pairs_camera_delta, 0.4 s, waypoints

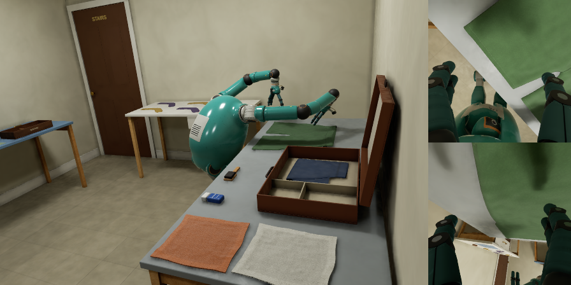R 756 -177 2274, -18 63 76, -66 49 -57, 126, tips 0 -75 146, 12 74 147, -12 74 147. L 469 -285 2383, 10 94 31, 47 23 -85, 126, tips 0 75 145, 12 -74 147, -12 -74 147. Base. Camera 1506, -10 -94 -31

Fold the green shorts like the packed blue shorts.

R: position x=+44 y=-10 z=-29 rotation rx=-19.3 ry=-5.0 rz=-16.0 | L: position x=+0 y=+0 z=+0 | base forward=+0 left=+0 turn_left=+0.0
